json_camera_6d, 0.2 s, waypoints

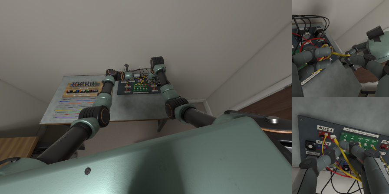R 47 -121 828, -10 41 90, -94 26 -22, 0, tips 0 -6 145, 12 5 146, -12 4 146. L -39 -174 776, 82 -15 56, 58 16 -80, 29, tips 0 24 129, 12 -23 130, -12 -23 130. Base. Camera 812, 0 -51 -86
{"right": {"position": [0.047, -0.121, 0.828], "rotation": [0.328, 0.872, -0.364, -0.939, 0.262, -0.221], "gripper": 0.000, "thumb": [0.000, -0.006, 0.145], "index": [0.012, 0.005, 0.146], "middle": [-0.012, 0.004, 0.146]}, "left": {"position": [-0.039, -0.174, 0.776], "rotation": [-0.034, -0.976, -0.217, 0.578, 0.158, -0.801], "gripper": 0.029, "thumb": [0.000, 0.024, 0.129], "index": [0.012, -0.023, 0.130], "middle": [-0.012, -0.023, 0.130]}, "base": [0.000, 0.000, 0.000]}

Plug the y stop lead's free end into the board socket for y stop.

{"right": {"position": [0.047, -0.121, 0.828], "rotation": [0.328, 0.872, -0.364, -0.939, 0.262, -0.221], "gripper": 0.000, "thumb": [0.000, -0.001, 0.143], "index": [0.012, 0.001, 0.145], "middle": [-0.012, 0.002, 0.145]}, "left": {"position": [-0.040, -0.174, 0.775], "rotation": [-0.033, -0.976, -0.217, 0.578, 0.158, -0.800], "gripper": 0.030, "thumb": [0.000, 0.023, 0.130], "index": [0.012, -0.023, 0.130], "middle": [-0.012, -0.023, 0.130]}, "base": [0.000, 0.000, 0.000]}
